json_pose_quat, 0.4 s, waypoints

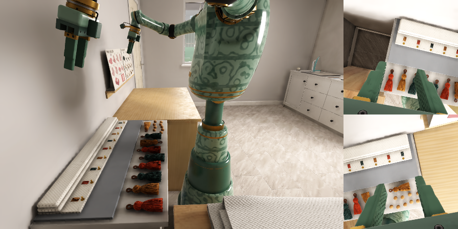R 500 -321 1313, 34 0 -94, -1 -100 0, 43. L 502 426 1309, 33 0 -94, 0 -100 0, 43. Base. Camera 272 896 1350, -3 -93 -37, -100 4 -1
{"right": {"position": [0.500, -0.321, 1.313], "rotation": [0.000, -0.985, 0.005, -0.173], "gripper": 0.043}, "left": {"position": [0.502, 0.426, 1.309], "rotation": [0.001, 0.985, -0.001, 0.170], "gripper": 0.043}, "base": [0.000, 0.000, 0.000]}

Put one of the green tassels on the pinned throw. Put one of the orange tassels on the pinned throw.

{"right": {"position": [0.501, -0.321, 1.271]}, "left": {"position": [0.502, 0.426, 1.268]}}
